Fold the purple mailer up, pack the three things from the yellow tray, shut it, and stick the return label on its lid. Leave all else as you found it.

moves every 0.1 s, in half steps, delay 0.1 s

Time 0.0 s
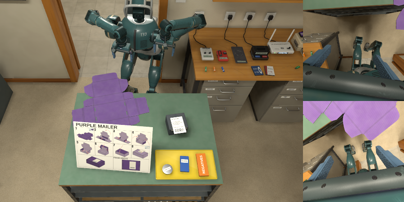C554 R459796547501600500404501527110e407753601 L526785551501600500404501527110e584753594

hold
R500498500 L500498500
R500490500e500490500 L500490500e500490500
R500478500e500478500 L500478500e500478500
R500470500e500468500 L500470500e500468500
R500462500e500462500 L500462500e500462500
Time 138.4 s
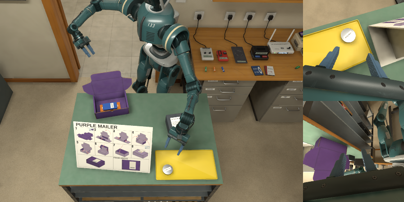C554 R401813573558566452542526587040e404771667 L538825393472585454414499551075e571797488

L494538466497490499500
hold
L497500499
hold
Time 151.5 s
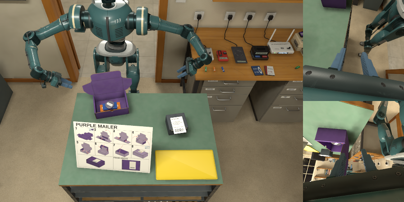C554 R378810503576564512466524591040e310772567 L549811528428569500501501600040e568776599

R523458489514506489500 L397498503499492514500e482534529
R525458488516506491500 L398498504499492514500e482530529
R525458488516506491500 L398498504499490514500e480532526
R523456489514506489500 L398498504499490514500e480530521
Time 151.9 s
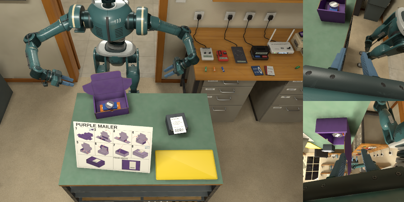C554 R384801500581557515471516595040e312772563 L527811529421562495495501600040e564784605

R523458489514506489500 L398498504499492514500
R525458488514506489500 L398498504499492514500
R525458488516506491500 L400500503499492514500
R528460488514506492500 L400500503499492514500
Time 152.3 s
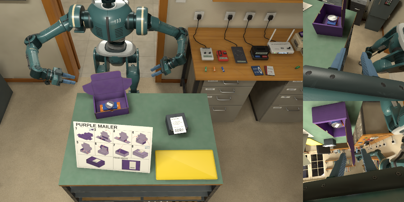C554 R389792497586548517477507597040e315772558 L505810530416553489488501599040e560791609

R532466491511506491500 L400498503499490514500
R536486498508504493500 L400498503499490514500e484522500
R537502504505502497500 L406498502501492513500
R525508504 L441498502501494509500
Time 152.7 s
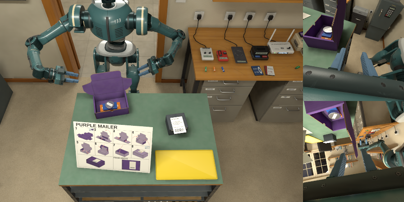C554 R396787496589543518480500598040e317773555 L483810530412544484482500598040e556796609

hold
L498502501
hold
R500500500
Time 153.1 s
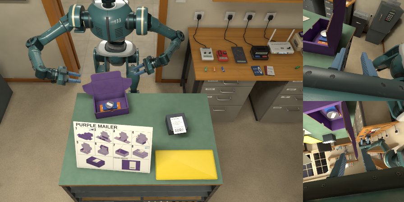C554 R398787496589542518480500598040e318774554 L478810530411542482480500598040e555798609

hold
R521510499500498500500 L492502495
R557526501500494500500 L480504486500498500500
R580536506500492500494 L471508478
R582538512 L468508477500496500500
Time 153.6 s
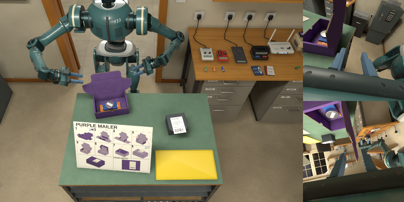C554 R404790496588542520478500598040e320775551 L476811529411542481479500598040e554799607

R575536516500500500486e522516482 L468506477
R571536518 L466506478500496500500
R555526514 L475506482
R526512508 L489502493
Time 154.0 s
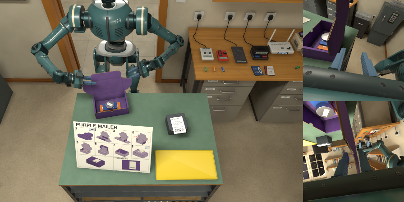C554 R422799500588542522476499597026e327781546 L468813523412542479476500597040e553803598

L497500499
hold
R499500498499500498474
hold
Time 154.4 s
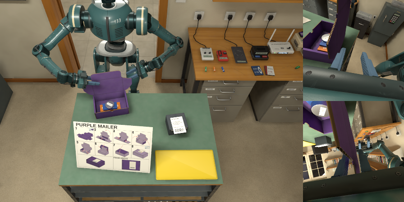C554 R424799501588542521477500597026e327781546 L467813523412542479476500597040e552803598

hold
hold
hold
hold
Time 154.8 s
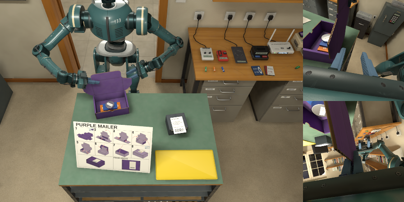C554 R424799500588542521477500597003e327781546 L467813523412542479476500597040e552803598

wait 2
R500506500 L504500495
R500510500 L506500487
L511500471
L513500455500500500504
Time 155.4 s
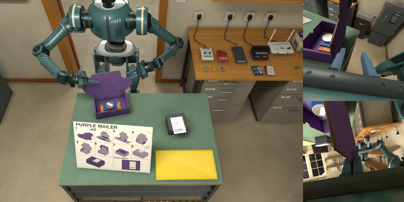C554 R424799500588542521477500597003e327781546 L468813522412542479476500597040e552803597

L505500449
L491500450499500498509
L475500454
L461498461
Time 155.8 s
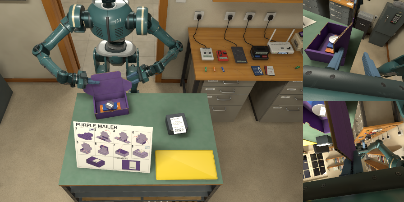C554 R424799500589542519478501598003e327781547 L469813512412542479477500597052e551805588

L452500470
L449500477500500500490
L452500486
L456500496500500500480
